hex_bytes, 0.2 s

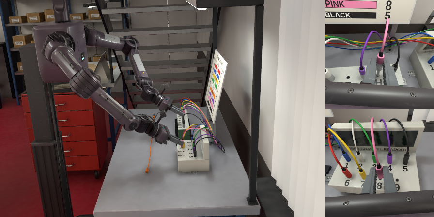R 49 668 1495, 83 54 15, 16 2 -99, 12. L 70 628 1778, 84 53 -15, -18 -1 -98, 12. Base. Camera 1630, -2 32 95, 100 5 0

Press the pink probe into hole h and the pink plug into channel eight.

800800800800800800FFF7FB804807800800800FFF800800800
